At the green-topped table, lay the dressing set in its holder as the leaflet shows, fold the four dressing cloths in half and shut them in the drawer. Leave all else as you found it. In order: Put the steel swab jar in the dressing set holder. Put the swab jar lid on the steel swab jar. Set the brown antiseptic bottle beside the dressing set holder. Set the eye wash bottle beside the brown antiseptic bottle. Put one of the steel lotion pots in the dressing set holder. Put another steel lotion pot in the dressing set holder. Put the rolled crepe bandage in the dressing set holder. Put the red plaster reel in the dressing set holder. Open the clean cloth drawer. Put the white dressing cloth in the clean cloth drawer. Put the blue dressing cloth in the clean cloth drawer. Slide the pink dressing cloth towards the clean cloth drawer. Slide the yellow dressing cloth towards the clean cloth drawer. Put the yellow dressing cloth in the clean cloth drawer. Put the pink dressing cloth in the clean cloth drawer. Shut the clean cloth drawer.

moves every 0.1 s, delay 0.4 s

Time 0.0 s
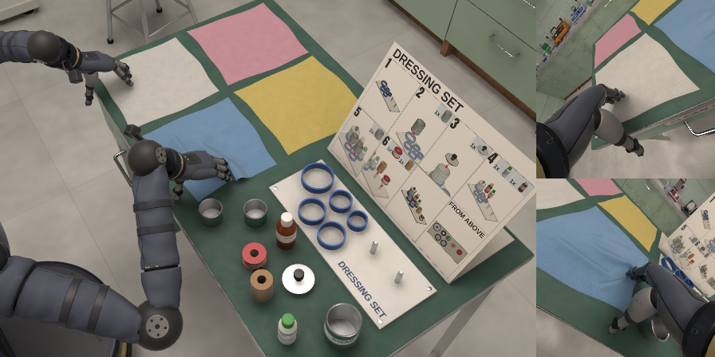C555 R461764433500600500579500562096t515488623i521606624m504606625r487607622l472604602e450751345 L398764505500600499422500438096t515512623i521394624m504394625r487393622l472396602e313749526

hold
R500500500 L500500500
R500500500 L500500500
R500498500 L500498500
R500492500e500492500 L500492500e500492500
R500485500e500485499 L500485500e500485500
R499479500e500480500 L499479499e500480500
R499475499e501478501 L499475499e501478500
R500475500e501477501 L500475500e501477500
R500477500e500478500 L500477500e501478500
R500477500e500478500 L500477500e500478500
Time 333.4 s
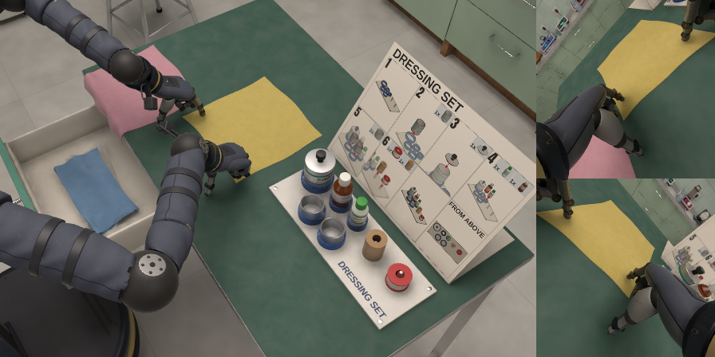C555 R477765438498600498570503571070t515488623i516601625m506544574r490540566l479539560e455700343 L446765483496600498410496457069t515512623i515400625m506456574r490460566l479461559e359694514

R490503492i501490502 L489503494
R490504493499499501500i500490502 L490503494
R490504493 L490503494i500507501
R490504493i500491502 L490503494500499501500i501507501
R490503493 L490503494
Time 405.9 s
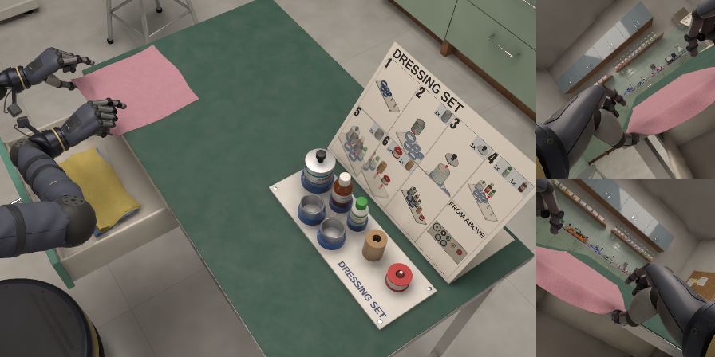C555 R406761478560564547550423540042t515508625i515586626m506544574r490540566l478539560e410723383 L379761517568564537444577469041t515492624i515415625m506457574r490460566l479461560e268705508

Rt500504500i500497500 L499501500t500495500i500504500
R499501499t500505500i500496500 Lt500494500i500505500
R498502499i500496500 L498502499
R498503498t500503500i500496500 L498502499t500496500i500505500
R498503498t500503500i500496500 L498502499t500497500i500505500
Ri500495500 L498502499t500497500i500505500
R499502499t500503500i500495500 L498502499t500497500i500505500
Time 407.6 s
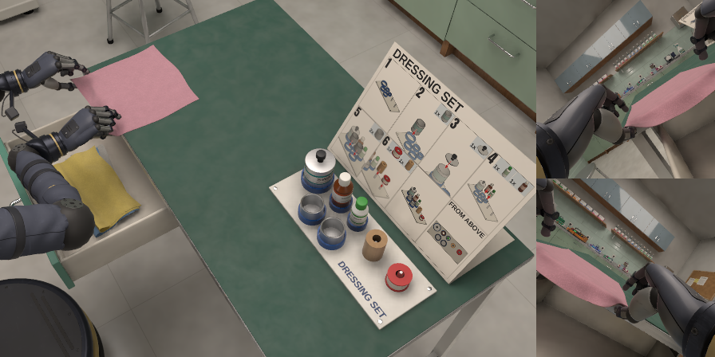C555 R404764477560564547550423540020t515521625i515568626m506544574r490540566l478539560e408725383 L377763517567564537444577469018t515478625i515432626m506457574r490460566l479461560e268706508

R498503499t500506500i501493500 L498502499t500495500i501506500
Rt500506500i501493500 Lt500495500i501506500
R499501499t500506500i501493499 L499501499t500495500i501506500
Rt500506499i501493498 Lt500495500i501506499
Rt500506499i501494498 Lt500495500i501506499
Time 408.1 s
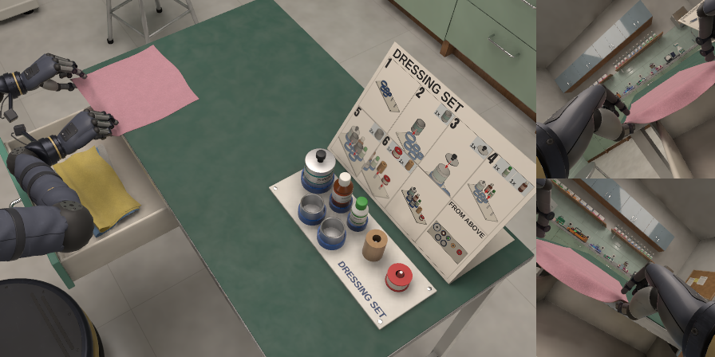C555 R403765476560564547550423540007t515529625i516559626m506544574r490540566l478539560e408726382 L376765516567564537444577469007t515470625i516441626m506457574r490460566l479461560e267706508

Rt499506500 Lt500495500i501505499
Ri500497499 Lt500494500i500504499
Rt500506499 Lt500493500
Rt500509499 Lt500491499
Rt500506499i500499500 L500500500t500493498
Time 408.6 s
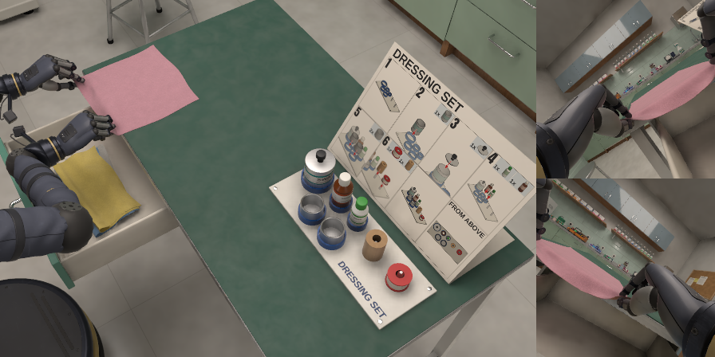C555 R403766476560564547550423540000t515536625i517550625m506544574r490540566l478539560e407727382 L376765516567564537444577469000t515464625i517449626m506457574r490460566l479461560e267706508

Rt501511496i501492497m500500499r500500499l500500499 Lt501486495i502511496m500500498r500500498l500500498
Rt502517493i503484494m500500497r500500497l501500497 Lt502480492i503518493m500500497r500500497
Rt503521492i504480492 Lt502478491i503519492m500500497l501500497
Rm500500497r500500497 Lt502476491i503519491m500500497r500500497l501499497
Rm500500497r500500497l501500498 Lm500500497r500500497
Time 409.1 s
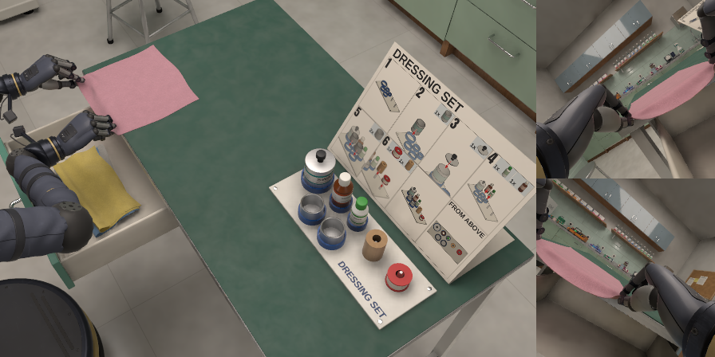C555 R403766476560564547550423540000t514539626i516553626m506544574r490540566l478539560e407727382 L376765516567564537444577469000t515461626i517448626m506457574r490460566l479461560e267706508

Rm500500497l501500498 Lm500500497l501500498
Rt503521492m500500497r500500497l500500498 Lm500500497r500500497l500500498
R500499500m500500497r500500497l500500498 L500499500i503520491m500500497l500500498
R500496499500500501500m500500497l500500498e503495501 L500496499500500501500m500500497r500499497l500500498
R500491498499500502500m500500497r500501497l500501498 L500490499499500502500m500500497l500499498
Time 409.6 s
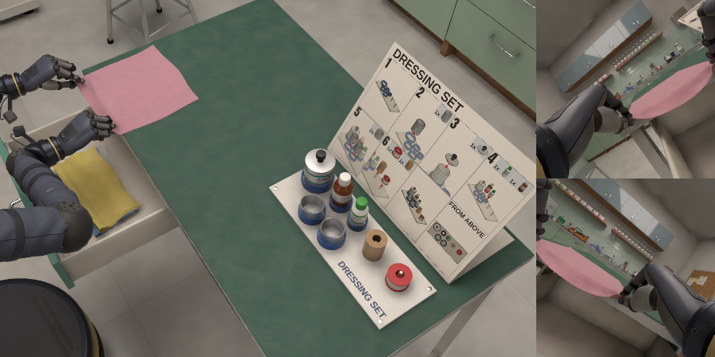C555 R403766476560564547550423540000t514540625i517551625m506544570r490540562l479539556e408727382 L376765516567564537444577469000t515461625i518450625m506457570r490460561l479460556e267706508

R501483497497500503500m500500497l500501498 L500483498498500504500l500499498
R501478496496500504500 L501478497498500505500m500499498r499499499
R500474495496500505500m500501498r500501499l500501499 L501474496497500506500r499499499l500499499
R500472494496500506500e514484496 L500472496497500507500m500499499l500499499
R501471495496500506500r500501499l500501499e514482497 L500471496497500507500r500499499
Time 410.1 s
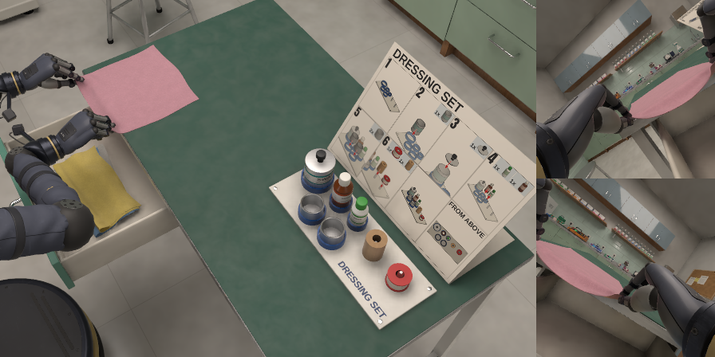C555 R403764475559565547551424541000t514540625i517551625m506544566r490540559l479540553e409725382 L376764516566565536443576468000t515461625i517449625m506457565r491459558l479460553e266705508

R501471495495500506500r499501499e512484497 L501472496496500506500r500499499
R501472493495500506500e511486496 L501472494496500507500
R502472492495500506500r500501499e511486495 L502472492496500507500t502478492
R504473490495500507500e510486494 L503473490496500507500
R504473489495500507500e510486493 L503474489496500508500
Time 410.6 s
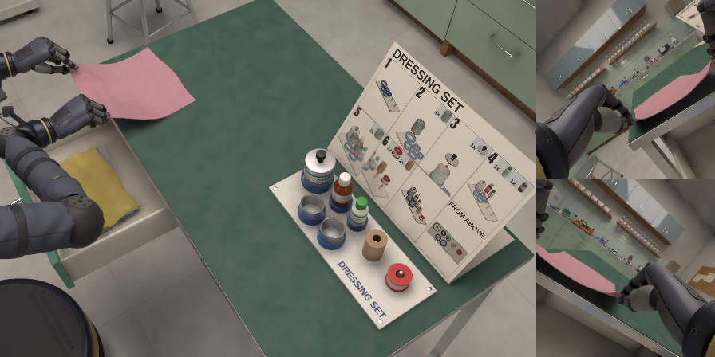C555 R403750473552574542558433546000t514540625i517551625m506545563r490542557l478541551e415718380 L376750514558574533435567464000t515460625i517449625m506455563r490458556l478458551e262696510

R504474488494500507500e509486494 L503475488496500509500
R503474487494500507500e509486494 L504475487496500508500
R504475487495501507500e508486495 L504475487496500508500
R504475488495500507500 L504475487496500508500
R504475487495500507500 L504475487496500508500e514482504
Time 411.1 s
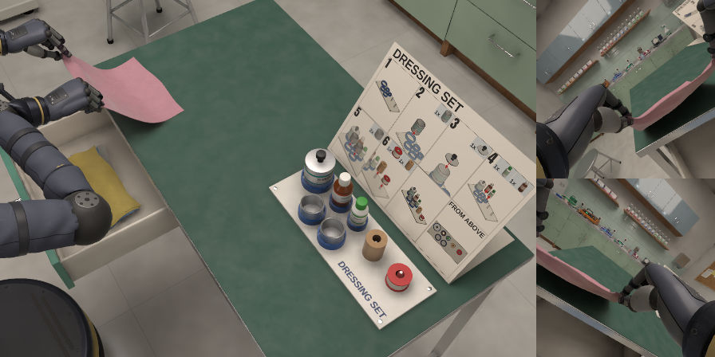C555 R404736468543584534565445552000t514540625i517551625m506545563r490543556l478542551e421710377 L377735509548584526427555460000t515460625i517449626m506455563r490457556l478458551e261687511

R503476486495500506500e503492497 L503477486496500507500e514481503
R503479485495500505500e506490494 L503479485496500506500
R503481485496500505500e507486493 L503481485497500506500
R503481485496500505500 L503481484497500506500
R503482485496500505500 L503481484497500506500
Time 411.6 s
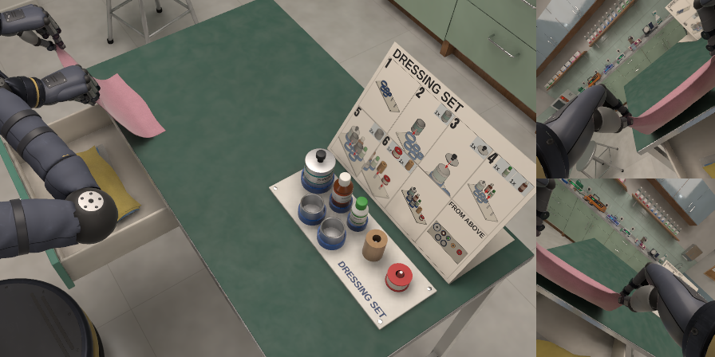C555 R406722460531592525572460557000t514540625i517551625m506545563r490543556l478542551e426703374 L378722502535592520420540456000t514460625i517449626m506455563r490457556l478458551e267679513

R503482485496500504500 L503482485497500505500
R503484485497500504500e507484490 L504485485498500504500
R504490486e509479485 L504491486
R504498487e507481485 L504498487
R504508487501500498500e506490482 L504507487501500498500
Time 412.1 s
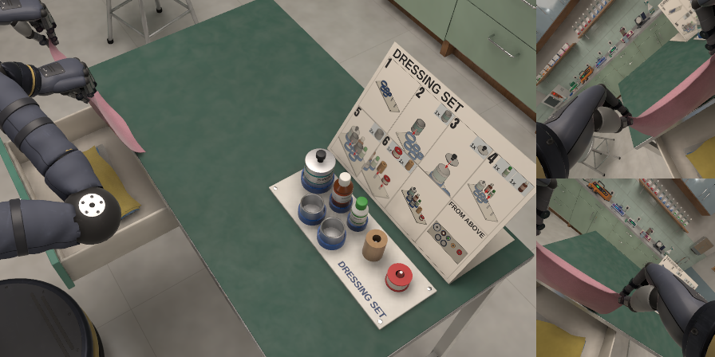C555 R407712452522596518575472560000t514540625i517551626m506545563r490543556l478542551e429697370 L380712493525596514416528454000t514459625i517449626m506455563r490457556l478458551e275670514

R505515489503500497500e503500482 L505514489502500496500
R504519491503500496500 L504519491502500495500
R503521493503500495500 L503521493502500495500
R503522496503500496500 L502522496503500495500
R502522499503500496500 L502522499503500495500
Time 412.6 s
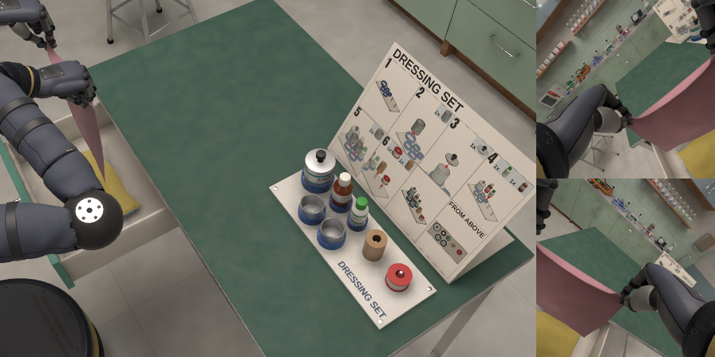C555 R409709444520597516575474561000t514540625i517551626m506545563r490543556l478542551e433689363 L382709486522597512415526454000t514459625i517449626m506455563r490457556l478458551e282668514

R501522500503500496500 L501522500502500496500
R501521501503500496500e498508497 L501521501502500496500e500512500
R501520501503500497500e498509496 L501520501502500496500
R501517500503500497500 L501517500502500496500
R501512500 L500512500
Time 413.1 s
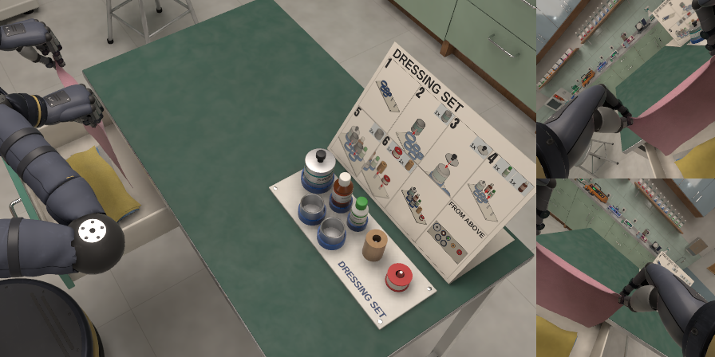C555 R411720441528594522573465559000t514540625i517551625m506545563r490543556l478542551e433695356 L384720483531594517418535455000t514460625i517449626m506455563r490457556l478458551e285676515

R500507500501500499500 L500507500
R500503500 L500503500500500499500
L500501500
hold
hold
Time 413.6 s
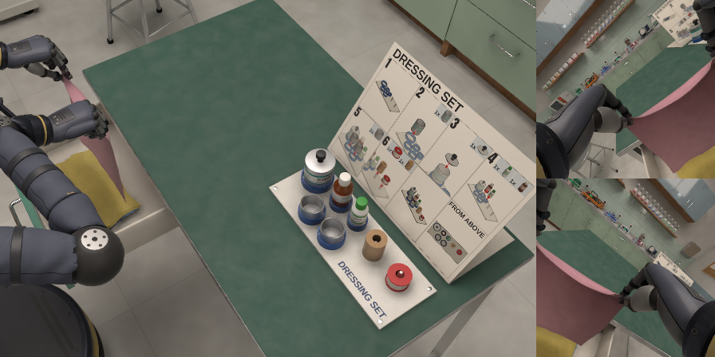C555 R412730442533591526571458557000t514540625i517551625m506545563r490543556l478542551e432701354 L385729483537591520420542457000t514460625i517449626m506455563r490457556l478458551e286682515

hold
hold
hold
hold
hold
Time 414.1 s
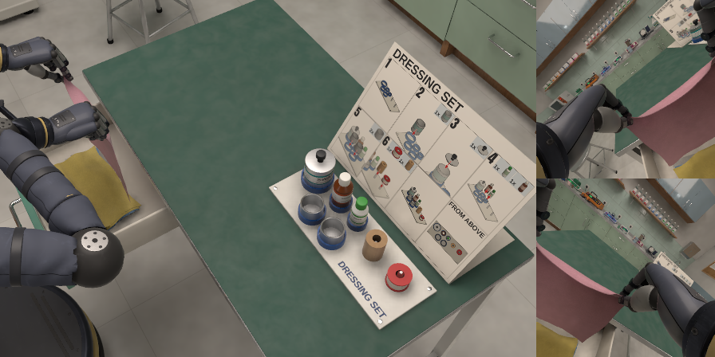C555 R412730442533591527571458557000t514540625i517551625m506545563r490543556l478542551e432701354 L385730483537590520421543457000t514460625i517449626m506455563r490457556l478458551e285683514

hold
hold
hold
hold
hold
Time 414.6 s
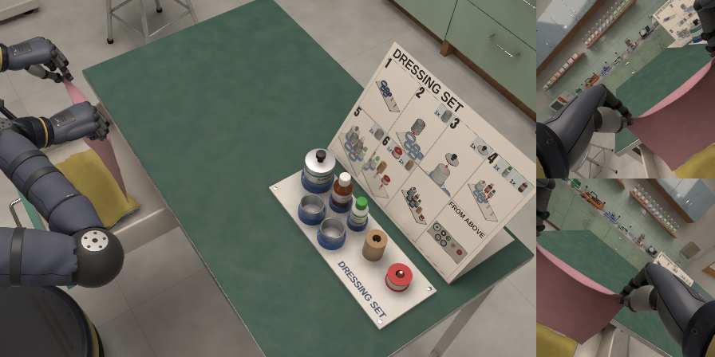C555 R412730442533591527571458557000t514540625i517551625m506545563r490543556l478542551e432701353 L385730483537591520421543457000t514460625i517449626m506455563r490457556l478458551e285683514

hold
hold
hold
hold
hold
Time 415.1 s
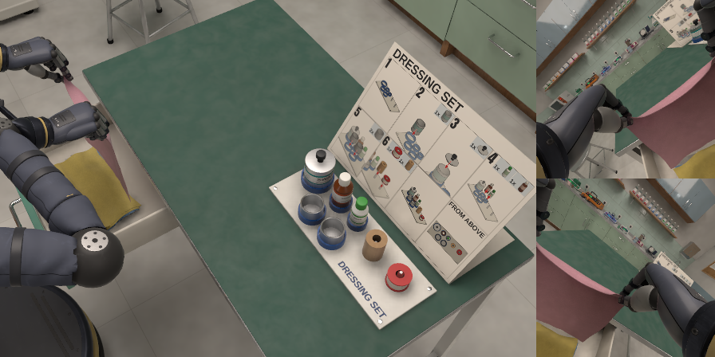C555 R412730442533591527571458557000t514540625i517551625m506545563r490543556l478542551e432701354 L385730483537591520421543457000t514460625i517449626m506455563r490457556l478458551e285683514

R500501500 L500501500
R501503500 L501503500
R501505500 L501505501
R501507501 L501507501
R501510500 L500509501
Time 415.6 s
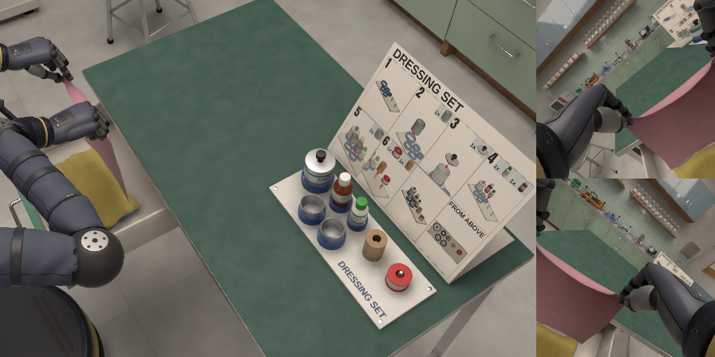C555 R412730442533591527571458557000t514540625i517551625m506545563r490543556l478542551e432701354 L385730483537590520421543457000t514460625i517449626m506455563r490457556l478458551e285683514

R500511499 L500510500
R498510498 L498511498
R495511497 L495511496
R492512496 L493512495500500501500
R490513494499500501500e498505502 L491513495e498504499
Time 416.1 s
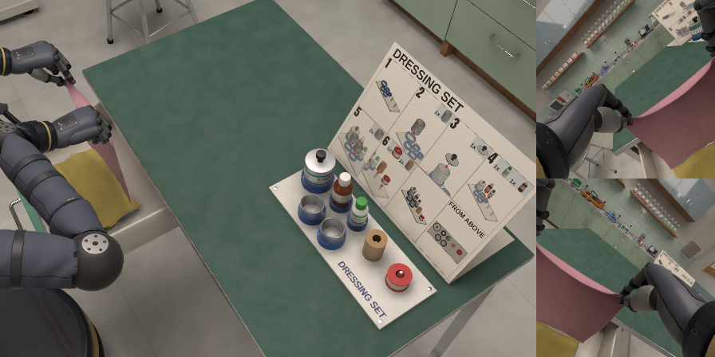C555 R413734442533591527571458557000t514540625i517551625m506545563r490543556l478542551e431703353 L385734484537591520420542457000t514460625i517449626m506455563r490457556l478458551e286685514

R489513493 L489513493499500501500e497504500
R489513493 L488513492e497506499
R488514493499500501500 L488514492
R488514492 L489513493500500501500
R489513492 L489513493
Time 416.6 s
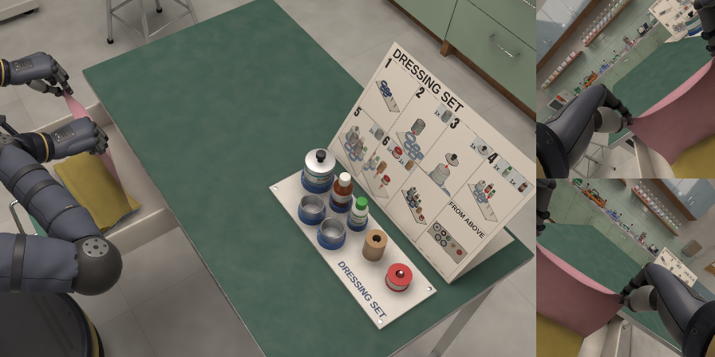C555 R409741440532591526571459557000t514540625i517551625m506545563r490543556l478542551e430707352 L382741481536591520420542457000t514460625i517449626m506455563r490457556l478458551e285688514

R489513493499500501500 L489514493499500501500
R488514493 L488514493499500501500
R488514493 L488513493500500501500
R489514493499500501500 L489513492500500501500
R489513493e496507501 L489514492499500501500
